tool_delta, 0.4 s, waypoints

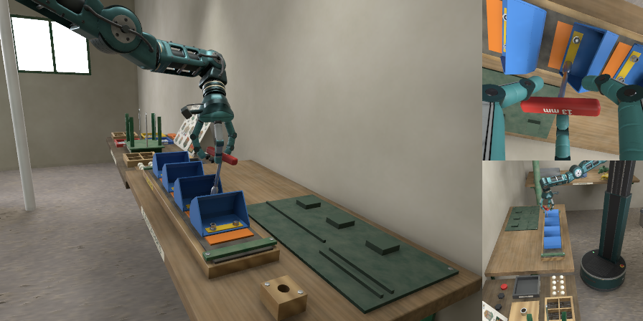R -61 201 810, 3 100 2, -24 -1 97, 58, tips 0 -37 152, 32 19 152, -33 19 153. Base. Camera 1242, 1 26 97, 100 -4 0

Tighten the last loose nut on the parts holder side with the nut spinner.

R492499500498499494499t500500500i499500500m500500500 B500500500
